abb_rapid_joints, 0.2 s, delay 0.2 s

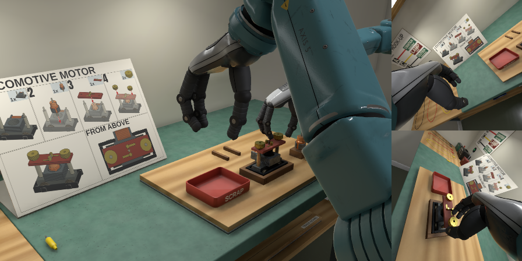R joints 95 31 -94 105 65 -54 37, 505 -29 117, -1 -1 -100, 70 71 -1, 33, tips 16 22 124, 24 71 125, 6 71 125. L joints 33 73 13 126 77 -100 32, 406 396 282, 0 0 -100, -100 0 0, 42, tips 15 -19 125, 23 -75 126, 6 -76 126. Torso joints 294. Base. Camera 114 822 472, 57 -74 -36, -79 -61 1
T_ROB_R: MoveAbsJ [95.1,31.2,-94.3,105.4,65.2,-54.2,36.9], vmax, fine, tool0;
T_ROB_R: g_MoveTo 33.4;
T_ROB_R: Set_thumb [15.5,22.5,124.3];
T_ROB_R: Set_index [24.1,70.9,125.5];
T_ROB_R: Set_middle [5.8,70.8,125.0];
T_ROB_L: MoveAbsJ [33.5,73.5,12.5,126.2,77.2,-100.0,31.6], vmax, fine, tool0;
T_ROB_L: g_MoveTo 41.5;
T_ROB_L: Set_thumb [14.6,-18.9,124.6];
T_ROB_L: Set_index [23.4,-75.3,125.8];
T_ROB_L: Set_middle [6.3,-75.5,125.6];
Set_torso [294.4];
Set_base [0.0,0.0,0.0];

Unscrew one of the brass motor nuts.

T_ROB_R: MoveAbsJ [93.5,19.5,-93.0,106.8,48.1,-88.0,91.9], vmax, fine, tool0;
T_ROB_R: Set_thumb [15.5,21.9,124.3];
T_ROB_R: Set_index [24.1,70.3,125.4];
T_ROB_R: Set_middle [6.8,70.8,125.0];
T_ROB_L: MoveAbsJ [33.0,73.2,12.8,126.3,77.0,-100.0,31.5], vmax, fine, tool0;
T_ROB_L: g_MoveTo 42.0;
T_ROB_L: Set_thumb [14.7,-18.5,124.7];
T_ROB_L: Set_index [23.4,-75.5,125.8];
T_ROB_L: Set_middle [6.3,-75.2,125.8];
Set_torso [295.9];
